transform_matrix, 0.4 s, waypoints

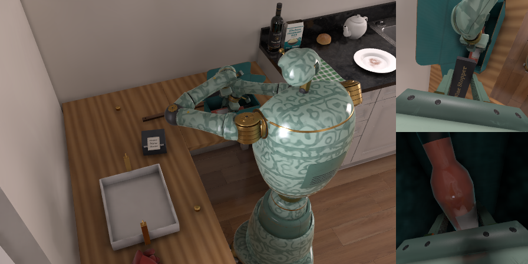R 551 87 26, 16 32 -93, -99 9 -14, 57. L 471 158 280, 55 -11 -82, -82 7 -56, 40. Base. Camera -820 810 1467, 65 -26 -72, -40 -92 -2
right matrix: -0.033 -0.986 0.164 0.551 -0.943 0.085 0.322 0.087 -0.332 -0.144 -0.932 0.026; gripper: 0.057
left matrix: -0.123 -0.823 0.555 0.471 -0.991 0.071 -0.114 0.158 0.054 -0.564 -0.824 0.280; gripper: 0.040
base: 0.000 0.000 0.000

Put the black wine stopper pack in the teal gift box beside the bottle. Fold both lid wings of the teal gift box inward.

right matrix: -0.033 -0.986 0.163 0.550 -0.943 0.085 0.322 0.087 -0.332 -0.143 -0.933 0.026; gripper: 0.072
left matrix: -0.123 -0.822 0.556 0.471 -0.991 0.071 -0.114 0.157 0.054 -0.565 -0.824 0.280; gripper: 0.038
